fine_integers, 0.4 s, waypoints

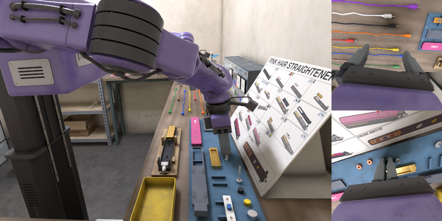R 531 -80 23, 16 -2 -99, -12 -99 0, 9. L 456 386 121, 16 -2 -99, -15 -99 0, 94. Base. Camera 423 -661 348, -10 94 -32, 99 9 -7
53075,-8001,2330,31147,-1842,2463,927,45579,38554,12076,31136,-2379,2492,9400,0,0,0

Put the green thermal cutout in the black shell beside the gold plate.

47465,-5942,7227,32757,-1563,2658,800,45583,38558,12073,31136,-2379,2491,9400,2,0,-2
